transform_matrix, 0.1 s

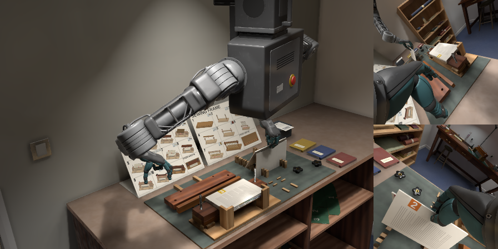R 129 -350 162, 18 -6 -98, -95 26 -19, 1, tips 15 38 124, 23 54 125, 6 54 125, -10 40 65. L 361 246 200, 0 0 -100, 58 81 0, 86, tips 15 4 124, 24 -97 125, 6 -97 125, -10 -40 66. Base. Camera -661 1316 1059, 57 -72 -39, -80 -60 -6
right matrix: -0.270 -0.946 0.180 0.129 -0.963 0.263 -0.059 -0.350 0.009 -0.190 -0.982 0.162; gripper: 0.001; thumb: 0.015 0.038 0.124; index: 0.023 0.054 0.125; middle: 0.006 0.054 0.125; ring: -0.010 0.040 0.065
left matrix: -0.813 0.582 -0.001 0.361 0.582 0.813 -0.003 0.246 -0.001 -0.003 -1.000 0.200; gripper: 0.086; thumb: 0.015 0.004 0.124; index: 0.024 -0.097 0.125; middle: 0.006 -0.097 0.125; ring: -0.010 -0.040 0.066
base: 0.000 0.000 0.000

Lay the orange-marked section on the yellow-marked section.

right matrix: -0.270 -0.947 0.177 0.131 -0.963 0.264 -0.056 -0.351 0.006 -0.185 -0.983 0.164; gripper: 0.000; thumb: 0.017 0.055 0.118; index: 0.022 0.047 0.122; middle: 0.005 0.046 0.122; ring: -0.010 0.040 0.062
left ring: -0.010 -0.040 0.067
